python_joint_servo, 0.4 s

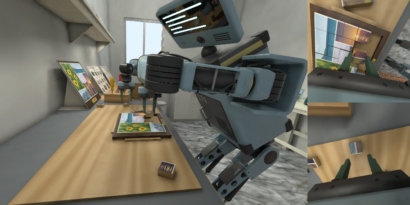R joints 136 54 -105 99 -82 85 -48, 533 -309 64, 0 1 -100, -100 -3 0, 51. L joints 126 9 -89 105 94 -91 10, 407 -31 71, 1 0 -100, -100 -7 -1, 38. Torso joints 336. Base. Camera 488 651 291, -15 -96 -25, -99 14 4
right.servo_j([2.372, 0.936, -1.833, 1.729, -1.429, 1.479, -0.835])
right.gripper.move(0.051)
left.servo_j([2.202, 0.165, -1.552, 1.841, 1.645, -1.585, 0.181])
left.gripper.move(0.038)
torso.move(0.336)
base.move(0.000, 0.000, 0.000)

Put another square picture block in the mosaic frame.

right.servo_j([2.362, 0.952, -1.842, 1.706, -1.440, 1.476, -0.786])
left.servo_j([2.188, 0.118, -1.559, 1.794, 1.630, -1.579, 0.108])
left.gripper.move(0.031)
torso.move(0.340)
